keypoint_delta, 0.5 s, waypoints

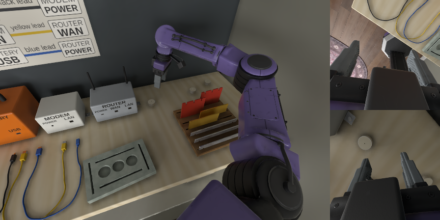R -23 444 619, -13 99 5, 37 0 93, 58. L -529 222 63, 0 100 0, 74 0 67, 94. Base. Head -42 46. Camera 556, 0 72 70, 100 0 0

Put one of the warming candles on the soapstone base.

R668556555486498503484498504 L500500500 E500500
